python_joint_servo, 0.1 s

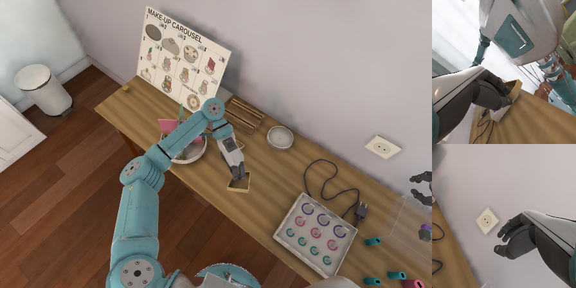R joints 48 69 -46 102 49 -26 28, 600 -353 211, 48 13 -87, 84 22 50, 18, tips 15 30 124, 24 63 126, 6 63 126. L joints 60 35 -45 76 117 -105 -85, 429 169 183, -22 -31 -93, 54 75 -38, 0, tips 15 -40 124, 23 -55 125, 7 -54 125. Torso joints 318. Base. Camera 139 121 923, 44 18 -88, 39 -92 1
right.servo_j([0.836, 1.204, -0.810, 1.775, 0.850, -0.447, 0.483])
right.gripper.move(0.018)
right.move_thumb(0.015, 0.030, 0.124)
right.move_index(0.024, 0.063, 0.126)
right.move_middle(0.006, 0.063, 0.126)
left.servo_j([1.054, 0.612, -0.780, 1.334, 2.037, -1.826, -1.480])
left.gripper.move(0.000)
left.move_thumb(0.015, -0.040, 0.124)
left.move_index(0.023, -0.055, 0.125)
left.move_middle(0.007, -0.054, 0.125)
torso.move(0.318)
base.move(0.000, 0.000, 0.000)

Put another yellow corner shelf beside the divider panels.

right.servo_j([0.836, 1.204, -0.809, 1.776, 0.849, -0.448, 0.484])
left.servo_j([1.154, 0.661, -0.790, 1.363, 2.118, -1.827, -1.380])
left.move_thumb(0.016, -0.051, 0.121)
left.move_index(0.022, -0.050, 0.124)
left.move_middle(0.006, -0.051, 0.123)
